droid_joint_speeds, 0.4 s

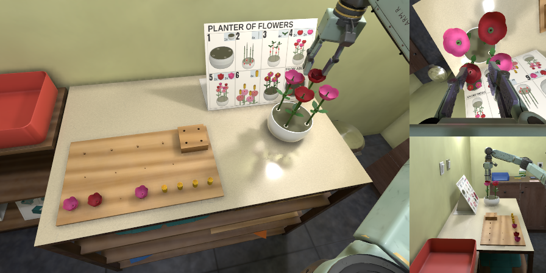R joints 45 108 -76 70 -77 108 -148, 804 -77 253, 0 0 -100, 5 100 0, 43. Torso joints 616. Base. Camera 229 197 629, 59 3 -81, 13 -99 6

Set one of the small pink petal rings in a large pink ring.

[0.09, 0.04, 0.13, 0.70, 0.24, -0.06, 0.88, 0.64, 0.000, 0.000, 0.000, 0.000]
